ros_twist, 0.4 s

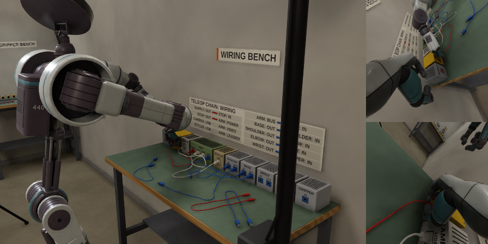R 770 348 36, 28 -1 -96, 7 100 1, 0, tips 24 45 133, 29 71 136, 9 56 79. L 760 582 204, 37 10 -92, -28 96 -1, 15, tips 24 -34 133, 26 -83 135, 9 -54 93. Base. Camera -370 -1276 739, 58 77 -27, 80 -60 -2

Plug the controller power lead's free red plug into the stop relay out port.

right_twist: {linear: {x: 0.006, y: -0.002, z: 0.000}, angular: {x: 0.00, y: 0.00, z: 0.00}}
right_gripper: {position: 0.000}
right_thumb: {thumb_x: 0.001, thumb_y: -0.005, thumb_z: 0.004}
right_index: {index_x: 0.000, index_y: 0.003, index_z: 0.002}
right_middle: {middle_x: 0.000, middle_y: 0.000, middle_z: -0.001}
left_twist: {linear: {x: 0.000, y: 0.000, z: 0.000}, angular: {x: 0.00, y: 0.00, z: 0.00}}
left_gripper: {position: 0.014}
left_thumb: {thumb_x: 0.000, thumb_y: 0.000, thumb_z: 0.000}
left_index: {index_x: 0.000, index_y: 0.000, index_z: 0.000}
left_middle: {middle_x: 0.000, middle_y: 0.000, middle_z: 0.000}
cmd_vel: {linear: {x: 0.000, y: 0.000}, angular: {z: 0.000}}
